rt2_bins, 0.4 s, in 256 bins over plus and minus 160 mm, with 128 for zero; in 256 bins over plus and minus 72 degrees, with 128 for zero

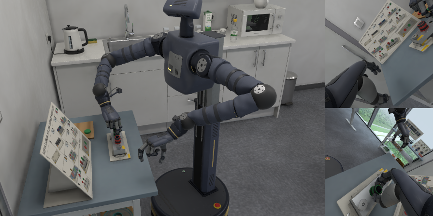R 459 -32 77, -1 -1 -100, -11 99 -1, 21, tips 15 29 124, 24 65 125, 5 64 125, -10 42 56, -22 42 51. L 439 329 122, 34 9 -94, -89 36 -29, 66, tips 15 -6 125, 24 -87 125, 7 -87 125, -10 -40 66, -21 -39 59. Base. Camera 873 1213 897, -43 -77 -48, -87 50 -2

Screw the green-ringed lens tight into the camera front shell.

0 128 128 129 129 128 102 239 127 125 129 128 129 129 129 129 129 128 128 128 128 128 128 128 128 128 128 128 128 80 128 128 128 128 128 128 128 128 128 128 128 128 128 128 128 128 128 128
